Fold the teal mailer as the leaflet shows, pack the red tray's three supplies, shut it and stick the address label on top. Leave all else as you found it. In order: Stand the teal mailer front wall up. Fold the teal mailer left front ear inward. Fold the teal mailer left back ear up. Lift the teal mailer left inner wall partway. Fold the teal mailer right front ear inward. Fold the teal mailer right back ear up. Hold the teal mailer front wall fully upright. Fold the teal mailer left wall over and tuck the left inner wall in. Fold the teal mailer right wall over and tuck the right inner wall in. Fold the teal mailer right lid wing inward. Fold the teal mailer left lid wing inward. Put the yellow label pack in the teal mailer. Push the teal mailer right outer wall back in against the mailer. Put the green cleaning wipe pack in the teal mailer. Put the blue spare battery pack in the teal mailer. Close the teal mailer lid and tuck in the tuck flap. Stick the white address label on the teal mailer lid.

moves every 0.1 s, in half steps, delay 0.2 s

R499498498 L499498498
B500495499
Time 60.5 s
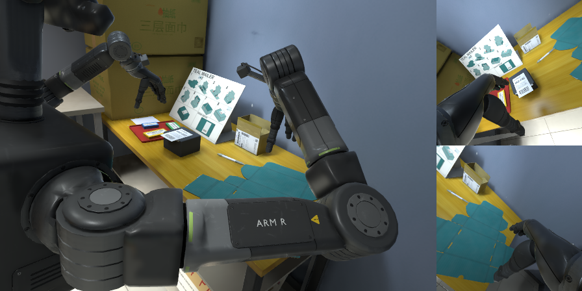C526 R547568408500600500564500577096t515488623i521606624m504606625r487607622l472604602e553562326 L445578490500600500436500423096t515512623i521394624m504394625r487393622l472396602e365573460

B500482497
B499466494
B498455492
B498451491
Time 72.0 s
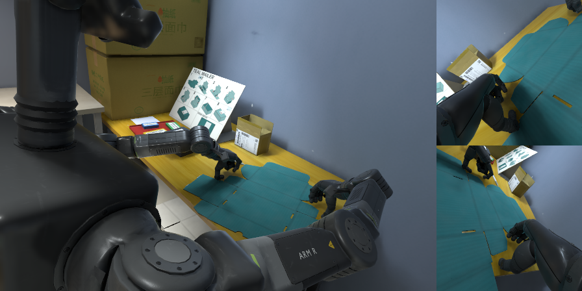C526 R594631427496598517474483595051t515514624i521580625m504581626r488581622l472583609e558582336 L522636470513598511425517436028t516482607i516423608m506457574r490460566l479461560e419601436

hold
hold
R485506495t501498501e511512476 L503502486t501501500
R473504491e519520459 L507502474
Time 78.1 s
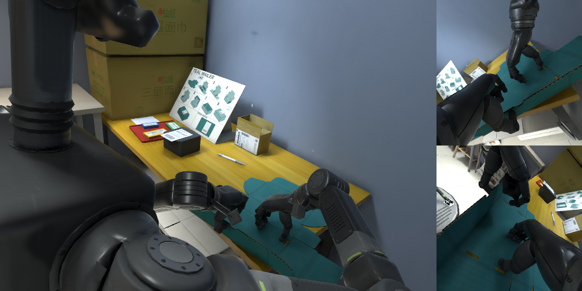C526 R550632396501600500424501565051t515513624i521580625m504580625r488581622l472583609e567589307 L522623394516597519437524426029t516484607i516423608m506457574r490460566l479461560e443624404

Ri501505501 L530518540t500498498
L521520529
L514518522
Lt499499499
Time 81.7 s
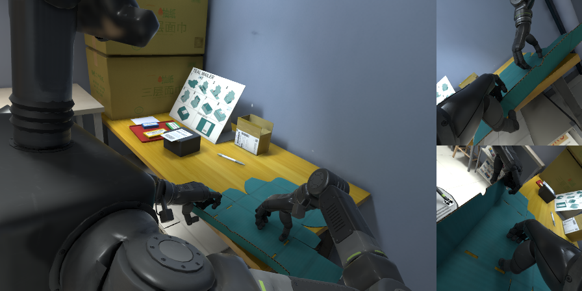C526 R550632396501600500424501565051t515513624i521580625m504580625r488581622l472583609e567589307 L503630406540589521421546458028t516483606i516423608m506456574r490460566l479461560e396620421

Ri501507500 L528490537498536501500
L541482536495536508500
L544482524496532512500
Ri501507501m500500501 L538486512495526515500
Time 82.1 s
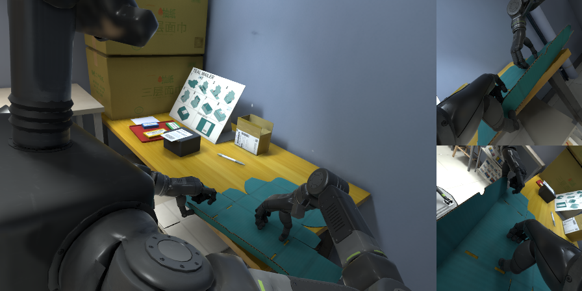C526 R550632396502600500424501565051t515513624i521580625m504580625r488581622l472583609e567589307 L503630414547587510414549482028t516483606i516423608m506457574r490460566l479461560e385603432

L535490504495524518500e553442542
Ri500508501 L534492502495522518500e556442536
L535494495493522519500
L534496486493522519500
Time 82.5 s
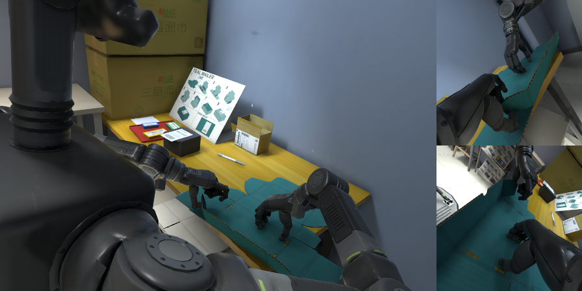C526 R550632397502600500424501565051t515513624i521580625m504580625r488581622l472583609e567589307 L509628416540592500409540495028t516483607i516423608m506457574r490460566l479461560e393594439

L533498484494522520500
L530498484496522519500
L527498479493522511500
Ri501509501 L522500475492520505500
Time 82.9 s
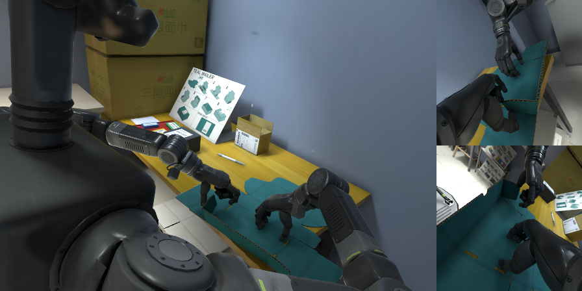C526 R550632396501600500424501565051t515513624i521580625m504580625r488581622l472583609e567589307 L515628414527596491404528508028t516483607i516423608m506457574r490460566l479461560e405585444

L518500472492520503500
L517500470494522501500
L517504459490528504500
Ri500509500 L513508449488532503500
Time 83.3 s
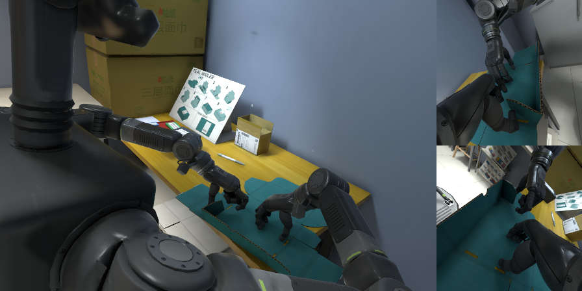C526 R550632396501600500424501565052t515513624i521580626m504581625r488581622l472583609e567589307 L520628409519597483405523522028t516483607i516423608m506457574r490460566l479461560e414582444

L502512442490536504500
L493514448494534501500
L493508467497524502500
L496504486498512501500
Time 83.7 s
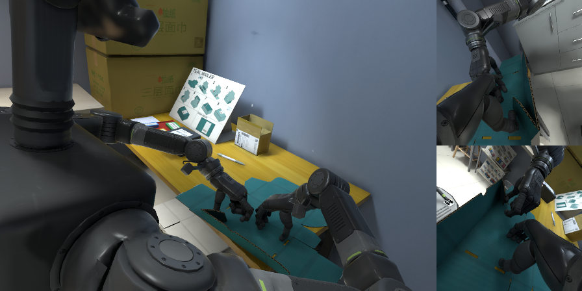C526 R550632396501600500424501565052t515513624i521580626m504581625r488581622l472583609e567589307 L522630399512596473412522541028t516483606i516423608m506457574r490460566l479461560e421585442

hold
Rm500499500 L497498499t501500500
hold
Ri500509500 L498496504
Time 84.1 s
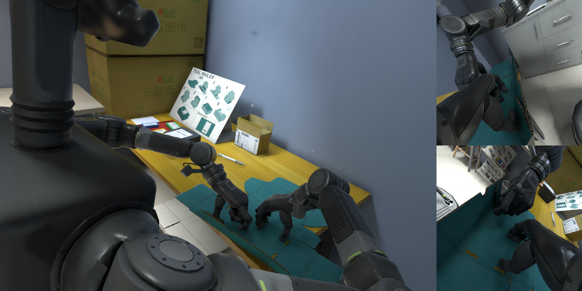C526 R550632396501600500424501565052t515513624i521580626m504581625r488581622l472583609e567589307 L521631394508595471417523550028t516483606i516423608m506457574r490460566l479461560e424587441

L501488521503502498500
L501480542507506496500
L492472555512508493500
L477470554512510490500e472478513
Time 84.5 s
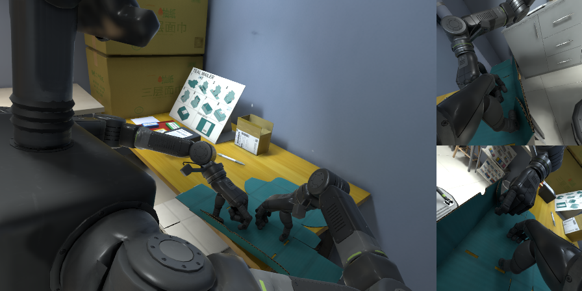C526 R550632396501600500424501565052t515513624i521580625m504581625r488581622l472583609e567589307 L521630395508595471417523551028t516483606i516423608m506457574r490460566l479461560e423587441

L467466545514510489500
L461466536513510487500
L474476519
L490490506503502498500
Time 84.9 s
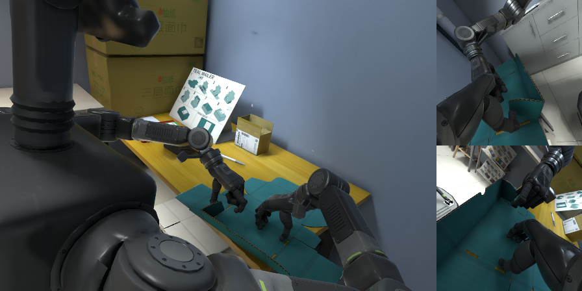C526 R550632396501600500424501565052t515513624i521580625m504581625r488581622l472583609e567589307 L517623407514597480423523559028t517483606i516423608m506457574r490460566l479461560e416582444

Rm500498500
hold
Ri501509500
hold
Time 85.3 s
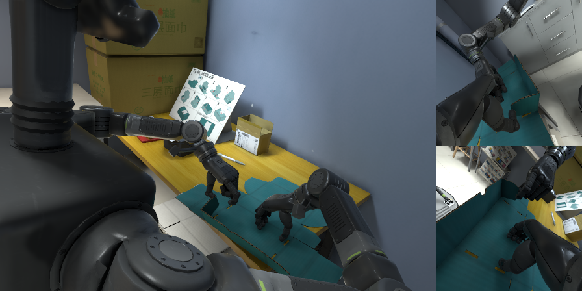C526 R550632396501600500424501565052t515513624i521580625m504581625r488581622l472583609e567589307 L515622409516597483424523561028t517483606i516423608m506457574r490460566l479461560e414582444

hold
Rm500498501
hold
Ri501510501
hold
R497520495i500510501
L500498500
L506500517502502499500
L519504552503502498500
L526510578504504500500t499500500
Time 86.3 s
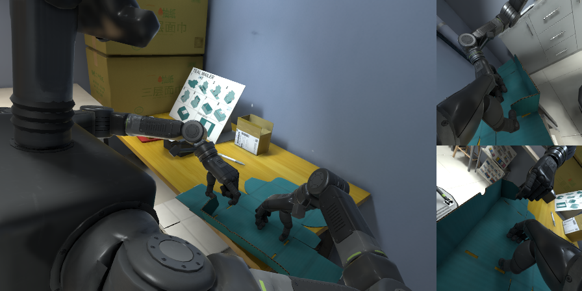C526 R550632396501600500424501565052t515513624i521580626m504580625r488581622l472583609e567589307 L515622409516597483424523561028t517483606i516423608m506457574r490460566l479461560e415582444

L526514587506504501500
L522518588508502505500
L519520587511500510500e543486497
Rm501499500 L516524582512500511500e546482495
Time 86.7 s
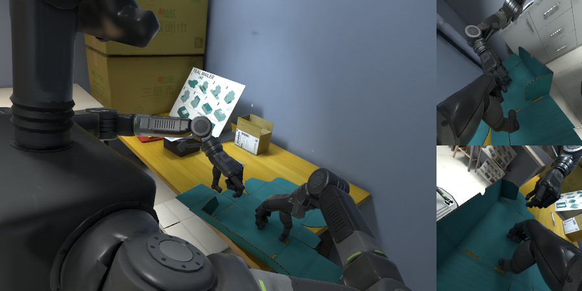C526 R550632396501600500424501565052t515513624i521580626m504580625r488581622l472583609e567589307 L519623423516598485426522564028t516483606i516423608m506457574r490460566l479461560e419583443

L512528572512500511500
Ri501510500 L509534551510500508500
L506540525
L503540505
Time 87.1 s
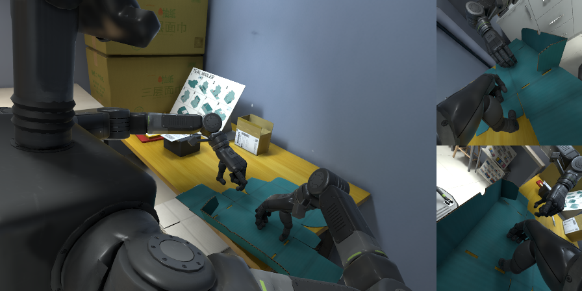C526 R550632396501600500424501565052t515513624i521580626m504580625r488581622l472583609e567589307 L523629440508599491425512565028t516483606i516423608m506457574r490460566l479461560e429581442

L503528498
L506514494
Rm499499500 L511506488
Ri500510500 L511504488
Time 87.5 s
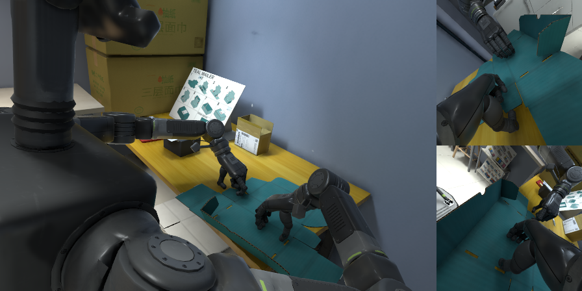C526 R550632396501600500424501565052t515513624i521580625m505580625r488581622l472583609e567589307 L524636443507600494425509565028t516483606i516423608m506457574r490460566l479461560e432584440

L506504491t501500500
L505496492
L505482492
L508468490
